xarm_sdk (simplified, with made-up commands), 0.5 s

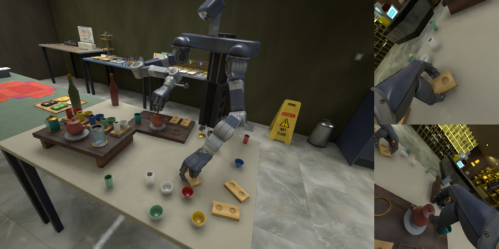R 434 -45 147, 31 -4 -95, 92 27 29, 31, tips 15 23 124, 24 68 126, 6 70 125, -10 40 66, -21 39 59. L 600 330 21, 2 -1 -100, -93 38 -2, 45, tips 15 -15 124, 24 -75 125, 7 -75 125, -10 -42 56, -22 -41 51. Base. Camera 1042 604 560, -70 -51 -49, -62 78 9
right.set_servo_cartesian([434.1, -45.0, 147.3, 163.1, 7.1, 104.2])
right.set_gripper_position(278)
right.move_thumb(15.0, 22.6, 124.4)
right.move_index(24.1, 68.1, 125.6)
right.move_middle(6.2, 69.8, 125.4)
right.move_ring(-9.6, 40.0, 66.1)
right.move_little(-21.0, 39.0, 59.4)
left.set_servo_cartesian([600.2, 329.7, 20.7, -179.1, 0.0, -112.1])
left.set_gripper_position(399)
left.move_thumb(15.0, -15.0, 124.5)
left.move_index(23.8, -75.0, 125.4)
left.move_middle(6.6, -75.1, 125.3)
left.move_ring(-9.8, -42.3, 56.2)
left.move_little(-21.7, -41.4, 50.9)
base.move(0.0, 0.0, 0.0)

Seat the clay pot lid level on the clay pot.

right.set_servo_cartesian([439.7, -46.1, 130.2, 163.1, 7.1, 104.2])
right.set_gripper_position(123)
right.move_thumb(15.1, 30.6, 124.4)
right.move_index(24.1, 56.4, 125.7)
right.move_middle(6.2, 60.0, 125.5)
right.move_little(-20.8, 38.9, 59.4)
left.set_servo_cartesian([600.2, 329.7, 20.3, -179.1, 0.0, -112.1])
left.set_gripper_position(270)
left.move_thumb(15.9, -29.9, 122.4)
left.move_index(23.5, -67.6, 124.4)
left.move_middle(6.4, -67.7, 123.8)
left.move_ring(-9.9, -41.6, 56.6)
left.move_little(-21.4, -41.4, 50.8)
base.move(-0.3, 0.1, 0.0)
